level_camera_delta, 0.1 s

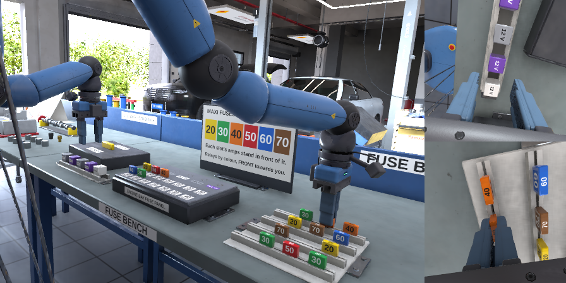R 272 277 663, 0 100 0, -65 0 -76, 8. L -382 193 1004, 0 100 0, 65 0 76, 44. Base. Camera 1176, 1 18 98, 100 -5 0

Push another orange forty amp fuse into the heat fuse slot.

R498481501500500500492 L500500500 B500500500
